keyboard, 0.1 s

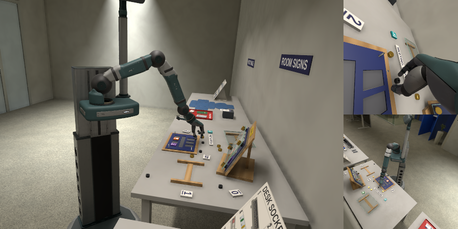R 213 565 1426, 15 97 -16, 85 -5 53, 17, tips 15 24 124, 16 69 125, 7 43 74. Base. Camera 606, 1 28 96, 100 -5 0

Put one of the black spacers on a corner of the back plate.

> d8 f1 s1 k2 q2
